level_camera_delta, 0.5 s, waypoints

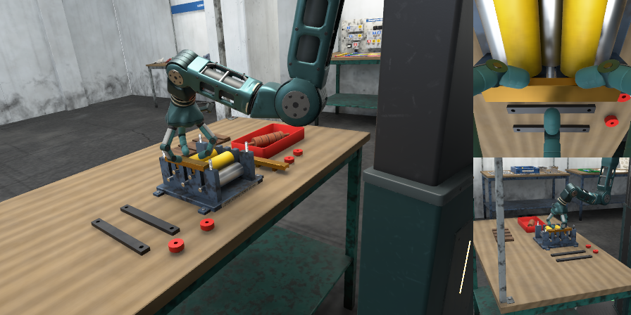R -152 304 808, -3 100 -4, 34 -3 -94, 50, tips 0 -33 137, 29 17 137, -28 16 136. Base. Camera 411, -3 36 93, 100 9 0

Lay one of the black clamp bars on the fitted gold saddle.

R441506431500500500498t500501499i499500500m500500500 B500500500
